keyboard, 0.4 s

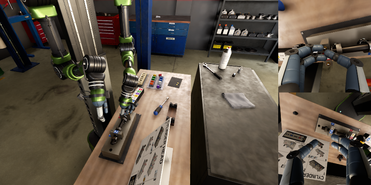R -179 489 459, 0 100 0, -13 0 99, 35, tips 0 -27 146, 12 25 147, -12 25 147. L -88 680 645, 6 100 7, -55 9 -83, 0, tips 0 8 128, 12 -11 131, -12 0 126. Base. Camera 1599, -2 62 79, 100 2 0

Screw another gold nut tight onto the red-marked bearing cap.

L> d5 r1 w1 i3 e44 l7 index 0 1 0 middle 0 0 1
